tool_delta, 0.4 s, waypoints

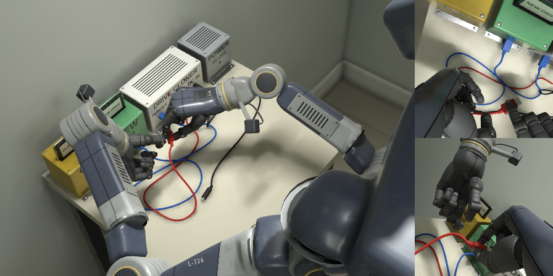R -149 995 805, -53 84 -7, -84 -53 -3, 0, tips 16 39 124, 18 57 125, 7 45 62, -10 43 56, -22 42 50. L -168 992 761, 79 47 39, 49 -87 4, 9, tips 18 -30 107, 18 -64 108, 6 -44 74, -10 -40 66, -21 -39 60. Base. Camera 1112, -6 78 62, 100 7 0

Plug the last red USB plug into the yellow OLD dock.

R500500500t505523490i502478489m500500500r500500500l500500500 L509502532495507498500t500500499i500500500m500500500r500500500l500499500 B500500500
